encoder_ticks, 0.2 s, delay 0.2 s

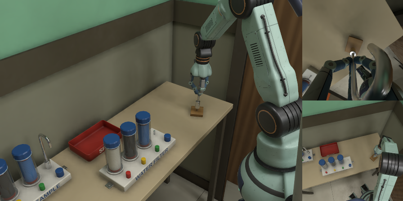R joints 49 17 113 13 46 127, 278 -314 942, 2 5 -100, -100 9 -1, 3, tips 0 -9 147, 10 6 147, -8 5 146. Torso joints 243. Base. Camera 125 817 1619, 27 -80 -54, -95 -31 -2
2605,2239,3336,2202,2574,3494,3,0,-9,147,10,6,147,-8,5,146,243,0,0,2048

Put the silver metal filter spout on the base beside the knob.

2563,2207,3329,2172,2614,3296,4,0,7,137,-11,-7,132,10,-6,133,243,0,0,2048
